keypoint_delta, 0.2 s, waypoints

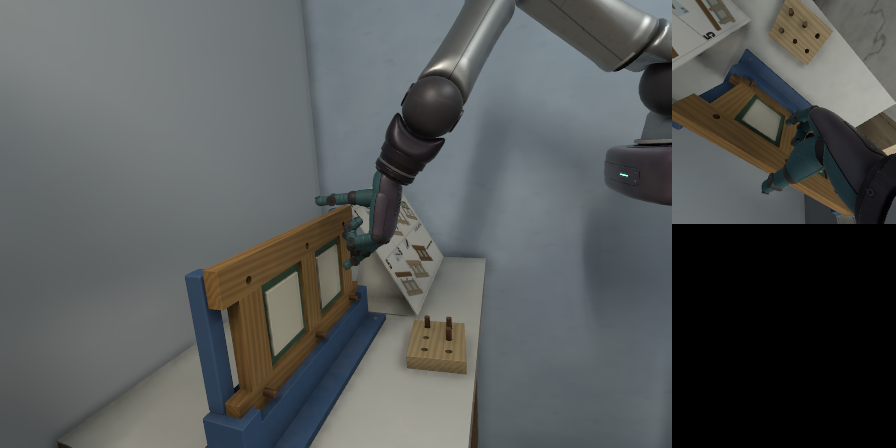R -12 134 571, -87 32 36, 30 95 -11, 69, tips 15 -10 124, 17 104 124, 6 44 82, -10 40 66, -22 39 59. Base. Camera 377, -2 21 98, 100 9 0

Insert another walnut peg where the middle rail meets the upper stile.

R500500500498496501501504500t500497499i499502499m500499492r500500500l500500500 B500500500
